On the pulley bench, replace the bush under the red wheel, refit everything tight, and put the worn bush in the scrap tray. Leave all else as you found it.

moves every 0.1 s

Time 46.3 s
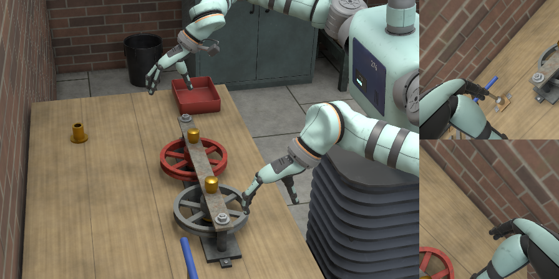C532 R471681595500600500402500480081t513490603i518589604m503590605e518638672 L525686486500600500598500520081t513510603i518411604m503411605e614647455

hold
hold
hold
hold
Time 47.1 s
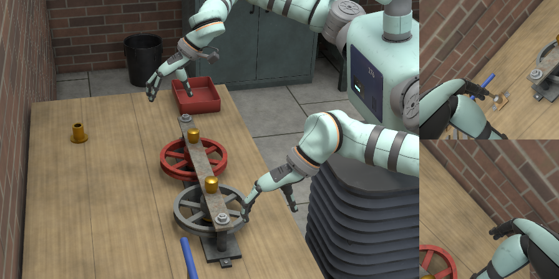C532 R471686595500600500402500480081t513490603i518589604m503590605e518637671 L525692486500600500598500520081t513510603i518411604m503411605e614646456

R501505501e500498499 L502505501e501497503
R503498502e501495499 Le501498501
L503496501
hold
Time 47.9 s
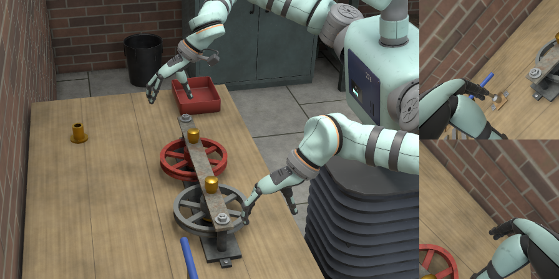C532 R471687595501600500402500480081t513490603i518589604m503590605e518636671 L525692486500600500598500520081t513510603i518411604m503411605e615644457

R506501496495502496500e499502498
R509503492492502494500e499502499
R511504488488504491500e498504499
R514505484485506488500e498504500
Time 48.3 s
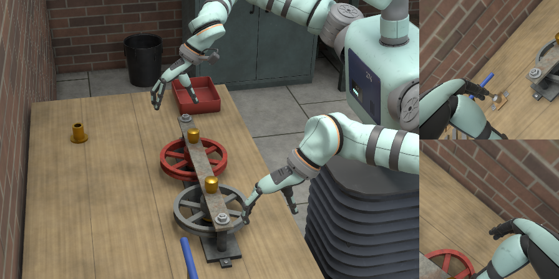C532 R475689590511598485402509484081t513490603i518589604m503590605e518637671 L525692486500600500598500520081t513510603i518411604m503411605e615644457

R517505480482508485500e498504499
R520503477478511481500e498506500
R521499474475513477500e498508501
R522494472473516473500e497509499
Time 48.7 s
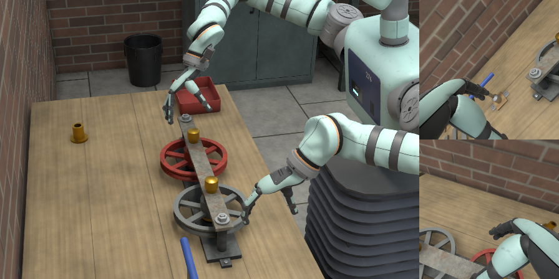C532 R484690577533580450407535494081t513490603i518589604m503590605e517639671 L525692486500600500598500520081t513510603i518411604m503411605e615644457

R521489470472519469500e497508498
R518485470470522465500e497510499
R513478471469526460500e498511502
R506474474468529455500e497513500
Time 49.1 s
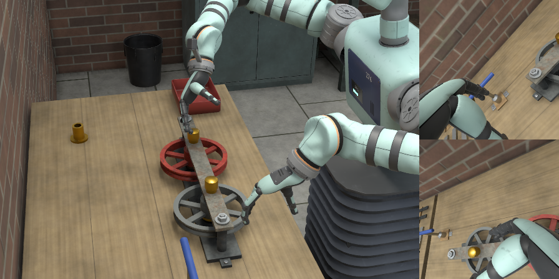C532 R491681563538526411439579497081t513490603i518589604m503590605e517642671 L525692486500600500598500520081t513510603i518411604m503411605e615644457

R497471478468531450500e497512499
R487470484468533445500e498511501
R476473491468535441500e498514502
R467480499469536438500
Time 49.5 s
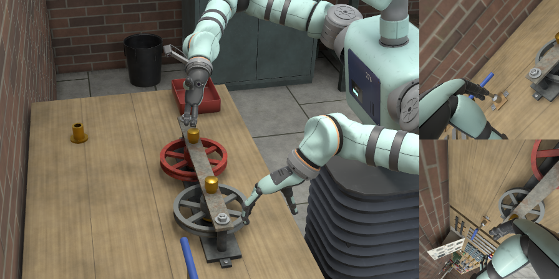C532 R481667556482468407509594466081t513490603i518589604m503590605e516647672 L525692486500600500598500520081t513510603i518411604m503411605e615644457

R460489508469537435500
R457499515469538435500
R461503516471537438500
R471499511474534445500
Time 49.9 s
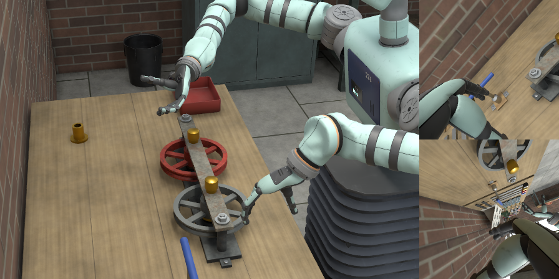C532 R461667563414488451543536417081t513490603i518589604m503590605e515650671 L525692486500600500598500520081t513510603i518411604m503411605e615644457

R483489502479530454500
R494483498483528461500
R500487505484531460500e503462480
R503501520480537456500e507467486
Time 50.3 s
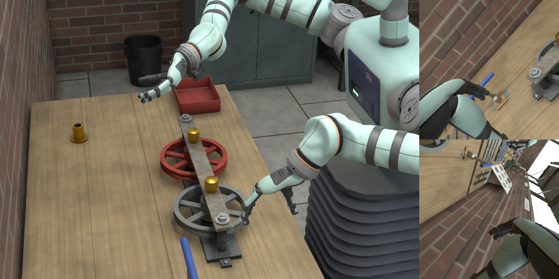C532 R458665566408539491506491401081t513490603i518589604m503590605e515637663 L525692486500600500598500520081t513510603i518411604m503411605e615644457

R504515534476541456500e507477496
R505523541475543460500e505488502
R507524542475544465500e504493504
R511522540477544470500e504493504
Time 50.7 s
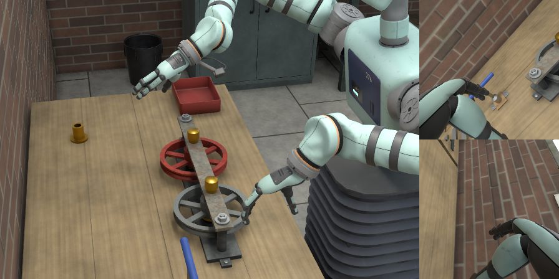C532 R461675581443581513443473422081t513490603i518589604m503590605e518631664 L525692486500600500598500520081t513510603i518411604m503411605e615644457

R513519539479543475500e504494505
R515516538482543479500
R517514536485541483500
R517511534487539487500
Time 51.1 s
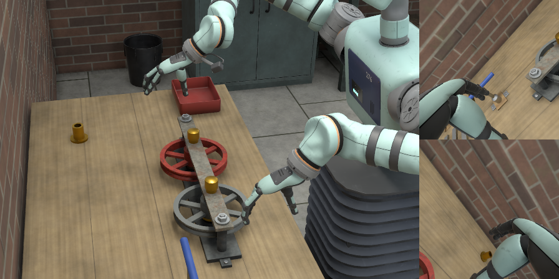C532 R469685599484598510402485488081t513490603i518589604m503590605e520628667 L525692486500600500598500520081t513510603i518411604m503411605e615644457

R516510532490537490500e502499504
R515507529492534492500e502499504
R515505527494531494500e502498503
R514502524496528496500e502498503
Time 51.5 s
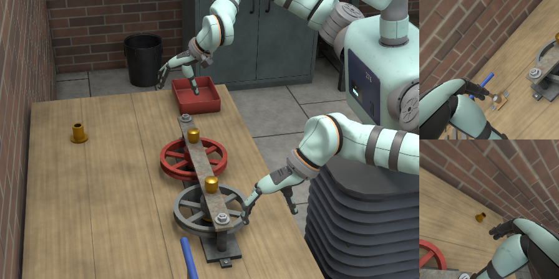C532 R476688611498600503408497538081t513490603i518589604m503590605e522626670 L525692486500600500598500520081t513510603i518411604m503411605e615644457

R513501521497524498500e502498502
R511501519498520499500e501500502
R510500516499517499500e501499501
R508500513500514499500e500499499
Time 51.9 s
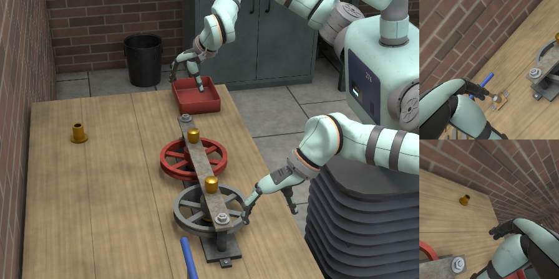C532 R481689618500600500422500563081t513490603i518589604m503590605e523625671 L525692486500600500598500520081t513510603i518411604m503411605e615644457

R506499510500510500500
R504499507500507500500
R503499504500504500500
hold
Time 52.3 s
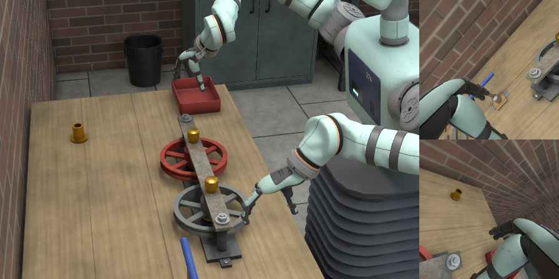C532 R482689620500600500429500570081t513490603i518589604m503590605e524624671 L525692486500600500598500520081t513510603i518411604m503411605e615644457

hold
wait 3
R502498502
hold
hold
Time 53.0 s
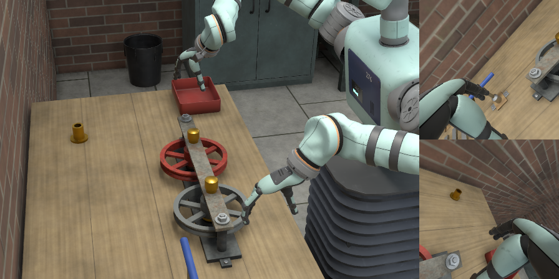C532 R482689620500600500428500570081t513490603i518589604m503590605e524624672 L525692486500600500598500520081t513510603i518411604m503411605e615644457

R501500501 L500499502500502500500
R499508500500497500500t500506501i500494501m500494500 L496500506500510500500t500494501i500506501m500506500
R497519499500494500500t500511501i500489501m500488500 L491502511500521500500t500489501i500511501m500512500
R495529500500491500500t500511501i500488501m500488500e490526504 L486505517500535500500t500489501i500512501m500512500
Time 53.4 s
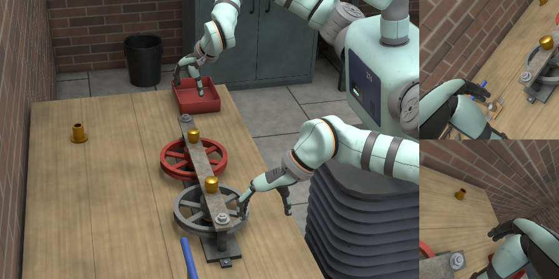C532 R481695620500600500424500565072t513497605i518581606m503582605e522627672 L522694489501600500600499497072t513503605i518419606m503418605e613648456

R495535500500489500500t500512500i500489500m500488500 L482506521500546500500t500488500i500511500m500512500
R497529500499491500500t500512500i500489500m500488500 L481506522500551500500t500489500i500511500m500512500
R500518501499495500500t500512500i500489500m500488500 L481506521500552501500t500488500i500511500m500512500
R501508501500498501500t500506500i500498500m500498500 L483506521500553501500t500494500i500502500m500502500
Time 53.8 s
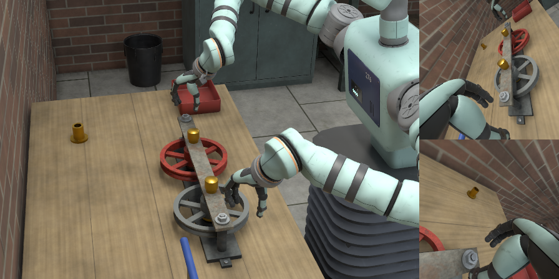C532 R480706620501600500418501557049t513509605i518569606m503570605e519636674 L514697497501600500577499436048t513492605i518431606m504431605e598666456

Rt501523496i500487498m500493498 L484506521500554501500t501477496i500513498m500507498
R502499501t500502500i500497500m500496500 L483507521500553500500t500498500i500503500m500503500
Rt501512498i500490499m500493499 L483509521500552500500t501490499i500508499m500506500
Rt499493501i500502501m500499501 L484511519500548501500t499507501i500498501m500501501
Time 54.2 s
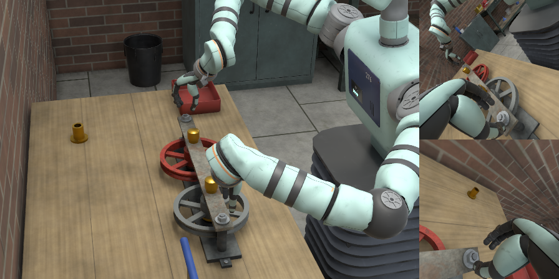C532 R480706620500600500417499556029t513521604i518561605m504563605e519637674 L506701507501600501497501400030t513480604i518439605m504436605e573675465

Ri500502500 L487512516500542501500i500498500
L493511511499531501500
L497509505499520501500
L500505501499509500500t500501500
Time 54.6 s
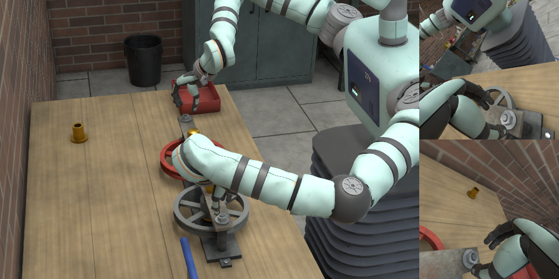C532 R480706620500600500417500556037t512515604i518564605m503564605e519637674 L502707511500600500456500410037t512485604i518436605m504436605e559675476

L501501500499502500500
hold
hold
L501499500500500500500
R501499501500501500500t500503500i500498500m500497500 Lt500497500i500502500m500503500
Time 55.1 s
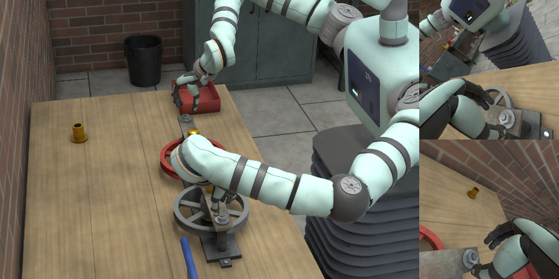C532 R480706620500600500418500557037t512515604i518564605m503564605e519637674 L502707511500600500456500410037t512485604i518436605m504436605e559675476

R500500501500508500500t500505500i500495500m500495500 L502503501t500495500i500505500m500505500
R500501500500515500500t500501500i500499500m500499500 L503509502
R500502500500522500500t501513498i500492499m500496499 L503512501t501494499m500502499
R501505499500525499500t500501500i500498500m500499500e496482467 L502512500t502479494i500513497m500507498
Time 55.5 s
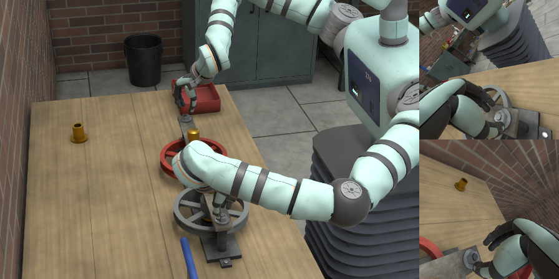C532 R480708620501600500435500576025t513522604i518559605m504560605e518635669 L502711511500600500456500410026t513479604i518441605m504441605e559677476

R501510500500519500500t501513497i500491498m500495498e499476463 L501509500t500496499i500503499m500502499
R500512501500511501500t500496501i500502501m500500501e501480467 L501506500t499504501i500498500m500499500
R500511501500505500500e500491479 Lt499512503i500493502m500497501
R500507501i500504501m500502501 Lt499513503
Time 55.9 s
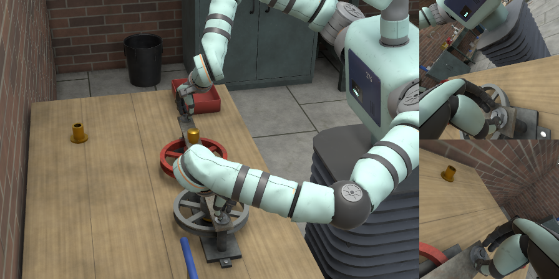C532 R480713620500600500447500585025t513521604i518558605m503559606e518627656 L503713512500600500456500410019t513473602i518441605m504441605e559679477

R500503500 L500504500t500514504i500499501
Lt500514503
Lt500504501
Lt500497499
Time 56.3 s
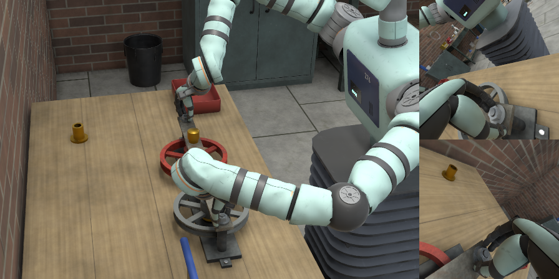C532 R479714620501600500447500585027t513520605i518559605m504560605e517627655 L502714511500600500456500410032t512485605i518441606m504441605e559680477

hold
Lt500496499
L502498501
L502497501
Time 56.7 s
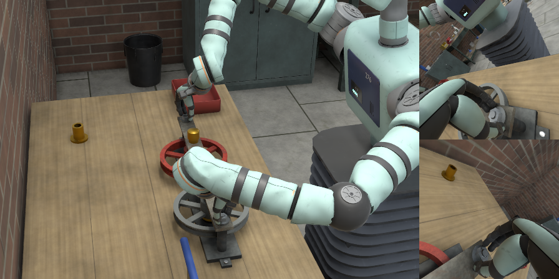C532 R479714620501600500447500585027t513520605i518559605m504560605e518627655 L503714511500600500456500410028t513481604i518441606m504441605e560680476

L502497501
R501499501
hold
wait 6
Rt500506500i500495500m500495500 L501498501500499500500t500496500i500507499m500504500
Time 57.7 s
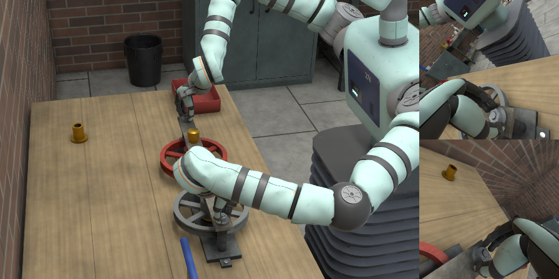C532 R479714620501600500447500585027t513520605i518559605m504560605e517627655 L503714511500600500456500410027t513481604i518441606m504441605e560679476

R501498501500499500500
R501498501500498500500t500506500i500495500m500495500 L501498500500499500500t500496500m500504500
Rt500504499m500499500 L501498500500498500500t500496500i500502500m500504500
R501499501500497501500t502520493i499489496m500495498 L501498501500497500500t501489497i500506498m500503499
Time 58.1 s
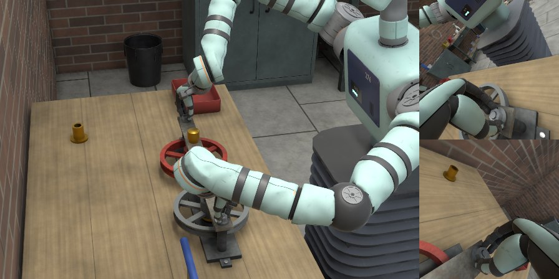C532 R479714620501600500446500584019t513523605i518554605m503555605e518627656 L503714511500600500458500409018t513477604i518447605m504446605e560679476

R501499501500494501500t504534483i499479491m500489495 L502499501500495500500t503471488i499518493m500508497
R501499501500487500500t504536480i499478489m500488494 L502499501500487500500t506458474i499528485m500513493
R501498501500477500500t503532484i499481492 L501498502500477500500t507457471i498529483m501513493
R501499502499464500500t502533481i499479489m502486493 L500498503500463500500t505460473i498529482m501516492e524514487
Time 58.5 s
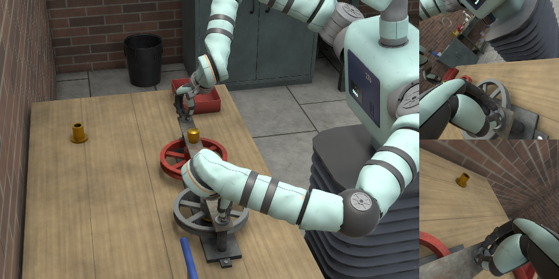C532 R479714619500600500429500571010t515530603i518552604m502552604e518628660 L504713511500600500477500403005t517467602i518452604m503448604e564681473

R501499503499453499500t502533480i499476488m501490496 L499501503499450500500t503466477i499525485m501515493
R501499504500448499500t500531482m501491496 L499501502499445500500t502470481i498521488m500513494
R501499503500447500500t498527485i501478489m501492497 L499501500500444501500t500476487i498516492m500510496e534505483
R501499503499447500500t494523488i501482492m501494497e521511543 L499502499500444501500t499482492i499512495m501507498
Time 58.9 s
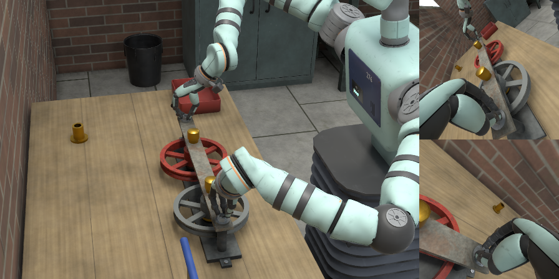C532 R480714619501600500400501504008t520532602i517552604m502551604e524634681 L503713512501600499553499415003t517467602i518453603m503449604e579684465

R500499503499448500500t493519491i500485494m501496498 L499502499500445500500t498490496i499507498m501504499
R500499503500453500500t492516493i499487495m501496498 L499502499500451500500t497496499i498502500m501502500e509495495
R499499503500459500500t492514494i499489496m501496498 L500502498500458500500t497500500i498500500m501501500
R499499502500463500500t492513495i499486495 L500502498500460500500t497502501i499499500m501500500
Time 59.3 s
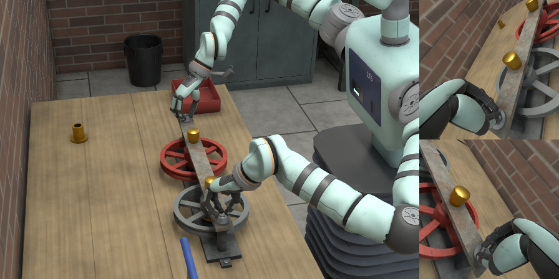C532 R480714620501600501421501438010t517531603i518552604m503553604e530636691 L503712512500600500596500472005t516467602i518453604m503448605e583682462

R498499502500464501500t493514494e501513507 L500503497500461500500t497503501i499499500
R497499502499464501500t495517492i499485494m501493497e499528511 L501503498500461500500t497504501i500499500
R497499502499462500500t496520491 L501503498499459499500m500501500
R497499502500455500500t497523489i499484493m501492497 L501503498499452499500t498501500i499502499
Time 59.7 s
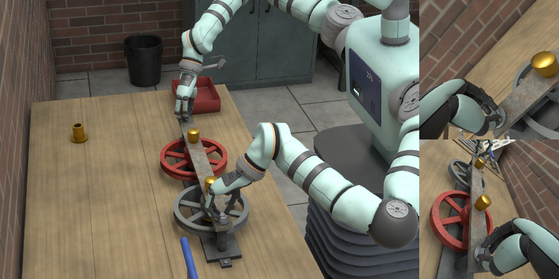C532 R480714620500600501466501406010t514530603i519551604m504554604e530644694 L503712512500600501595500531010t514470603i518450605m504446605e576680465

R498499500499453500500t498527486i498482491m500490496 L501503498499451499500
R498499499498465500500 L501502499499463500500t500498499i499504499m500503499
R498499499499477500500t499529485i497481491m500487495 L502502499499475500500
R499498498500481500500t499527486i494485494 L503502498500481499500t500498500
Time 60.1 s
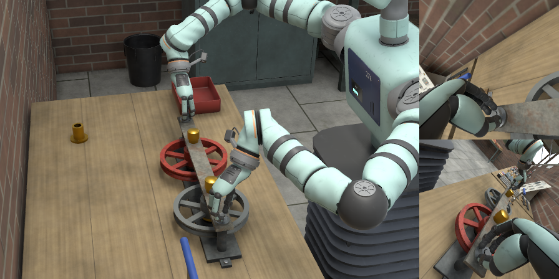C532 R480714621500600500519500402008t514530603i522548603m503554604e525652690 L503712512499600500563501577010t513470603i518449604m504447605e564674471

R499498498500482500500t499526488i495487495 L502502499500482499500t500498500e485479508
R498499498500483500500t499523489m501489496e491512487 L501503500500482499500t500497499i499505499e483467509
R497499498500480500500t498519492i501487495m501491497e489517485 L501503500500483499500t500497499i499506498m500502499e484449512
R498499497500467500500t497515495i499491497m501493498e484523474 L502503499500489499500t500496499i499507499e490460509
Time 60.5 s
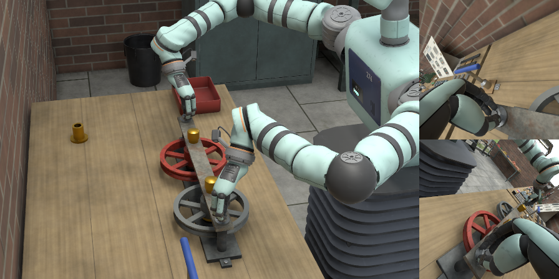C532 R480714621501600500546499411009t513530603i519549604m503554605e521657685 L503712512499600500541501591008t513468602i518449605m504447605e558659475

R499499497500459501500t496510496i498495498m501494498 Lt500495499i499507498m500503499
R499499497500472501500t496506498i498498499m500496499 L503503498t500494498i499508498m500503499
Rt497504499i499499500 Lt501493498i499508497m500504499
Ri499498499 Lt501492497i499509497
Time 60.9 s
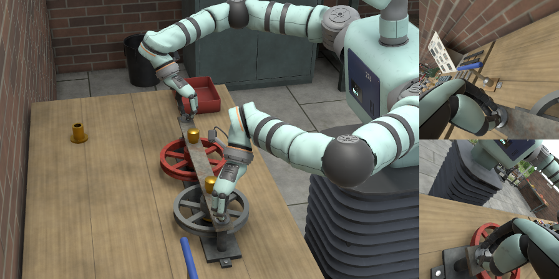C532 R480714621500600499576500435012t513529604i518551605m503554605e517661677 L502712512499600500538501592007t513469603i518450605m504448604e557654476

Rt498510497i499493498m501494498 Lt501491497
Rt499509497i499494498m501496498
Rt500503499i500498500m500499500 L503503499500501499500t500496498i500504498m500500499
R500499497500502500500t500499500i500501500m499501500 L502503499500502499500t499505501i500496500m500495501
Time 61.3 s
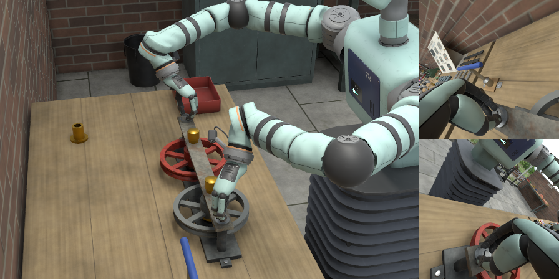C532 R480714621500600500576500435012t513528604i518551605m504554605e517661677 L502712512499600500538501592007t514469603i518450605m504449604e557655476

R500499497500505500500t500498500i500502500m499502500 L502503499500504499500t499511502i500492501m500492501
R500499498500508500500t499498500i500502500m500503500e502507504 L502503499500508499500t498513502i500491501
R501499498500516500500t499498500i500502500m500503500 L502503499500517499500t498514502i500491500
R501499499500527500500t499494500i500504500m500504500 L502501499501527500500t498510501i500496500
